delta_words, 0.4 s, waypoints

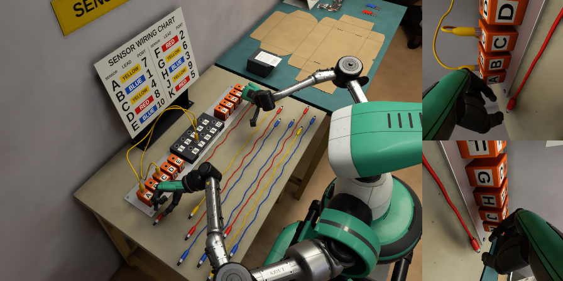R 207 911 980, 40 69 61, -83 -1 56, 10, tips 15 29 125, 15 65 126, 7 43 74, -10 41 66, -22 39 60. L -152 910 436, -41 68 -61, 84 1 -55, 10, tips 15 -29 125, 15 -64 125, 7 -44 74, -10 -40 66, -21 -39 59. Base. Camera 1805, 1 78 63, 100 -2 0

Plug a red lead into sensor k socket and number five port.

R right 7 down 33 near 4 tipaway 0 close 1t501500500i500500500m500500500r500500500l501500499 L right 5 down 34 near 4 tipaway 0t500500500i500500500m500500500r500500500l500500500 B500500500
